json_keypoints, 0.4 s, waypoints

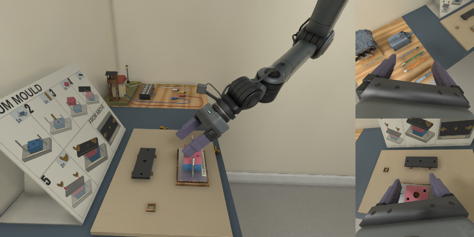R 384 -202 101, 73 16 -66, 23 -97 2, 74. L 358 389 248, 57 -35 -74, -64 -75 -14, 94. Base. Camera 396 308 432, 2 -89 -45, -100 -3 2
{"right": {"points": [295.8, -221.4, 180.0, 372.8, -156.6, 99.5, 394.5, -247.9, 101.5]}, "left": {"points": [288.9, 431.5, 337.1, 321.1, 346.2, 240.5, 394.3, 432.1, 256.3]}, "base": [0.0, 0.0, 0.000]}

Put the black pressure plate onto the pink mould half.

{"right": {"points": [383.6, -266.9, 184.8, 402.5, -172.4, 99.3, 473.6, -233.8, 98.8]}, "left": {"points": [289.5, 431.2, 337.2, 321.8, 346.0, 240.5, 395.0, 431.9, 256.4]}}
